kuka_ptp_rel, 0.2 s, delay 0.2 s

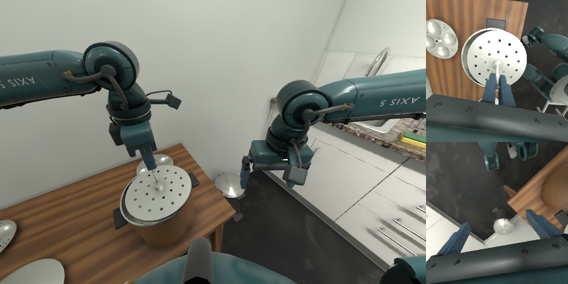R joints 125 48 -112 131 -69 79 -101, 323 -158 250, 1 1 -100, 4 100 1, 110. L joints 112 40 -90 116 -69 95 10, 366 126 300, -1 1 -100, -92 -38 0, 7. Torso joints 411. Base. Camera 115 -6 551, 79 -6 -62, -7 -100 0

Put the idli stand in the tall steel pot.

R: PTP_REL {A1 0.01, A2 0.13, A3 -0.03, A4 0.04, A5 -0.03, A6 0.00, A7 -0.07}
L: PTP_REL {A1 -1.67, A2 1.50, A3 -0.99, A4 1.20, A5 -2.54, A6 -1.49, A7 -0.45}
L: GRIP(0.0)
